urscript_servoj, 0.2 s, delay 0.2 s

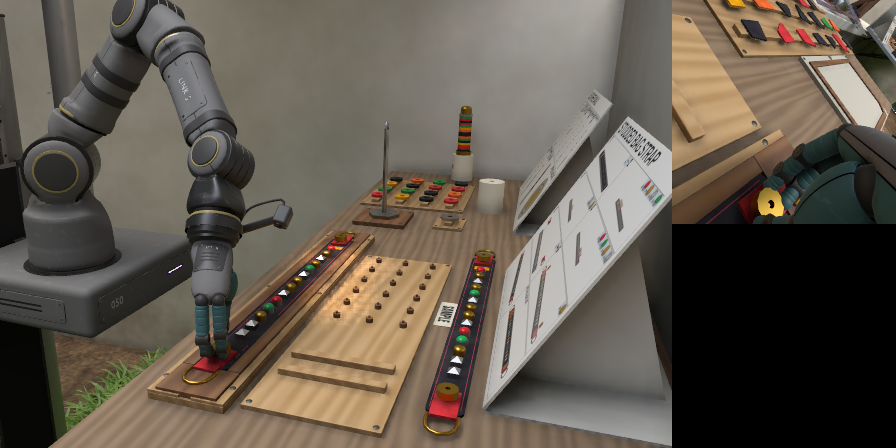R joints -32 30 -57 115 -11 27 67, 450 -202 814, 0 1 -100, 28 -96 -1, 15, tips 13 25 104, 20 54 106, 5 51 104. Torso joints 433. Base. Camera 778 -742 1140, -32 91 -28, 94 33 1
servoj([-0.5654, 0.5311, -0.9936, 2.0030, -0.1861, 0.4721, 1.1615])
rq_move(209)
set_thumb([0.013, 0.025, 0.104])
set_index([0.020, 0.054, 0.106])
set_middle([0.005, 0.051, 0.104])
set_torso([0.433])
set_base([0.000, 0.000, 0.0000])

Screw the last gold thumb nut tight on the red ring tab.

servoj([-0.4124, 0.9500, -1.0193, 1.4575, 0.1636, 1.3051, 1.8229])
rq_move(253)
set_thumb([0.017, 0.044, 0.098])
set_index([0.018, 0.043, 0.103])
set_middle([0.005, 0.045, 0.102])
